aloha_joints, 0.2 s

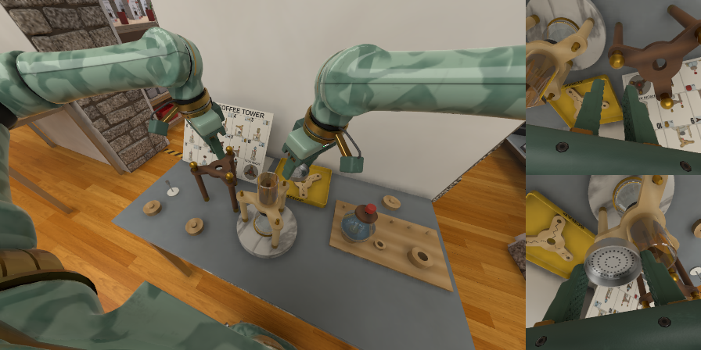R joints 120 9 -101 96 126 -79 49, 456 66 1064, 15 23 -96, -85 52 0, 56. L joints 119 65 -99 121 130 -102 56, 439 273 1064, 16 -10 -98, 52 86 0, 21. Torso joints 311. Base. Head 22 46. Camera 151 31 1347, 64 26 -72, 37 -93 0
[2.076, 1.136, -1.723, 2.108, 2.268, -1.779, 0.981, 0.19, 2.090, 0.158, -1.762, 1.672, 2.195, -1.381, 0.858, 0.51, 0.311, 0.000, 0.000, 0.000, 0.384, 0.804]

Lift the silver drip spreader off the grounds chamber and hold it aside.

[2.083, 1.007, -1.719, 2.127, 2.262, -1.745, 1.109, 0.19, 2.070, 0.289, -1.770, 1.727, 2.188, -1.400, 0.788, 0.40, 0.311, 0.000, 0.000, 0.000, 0.383, 0.804]
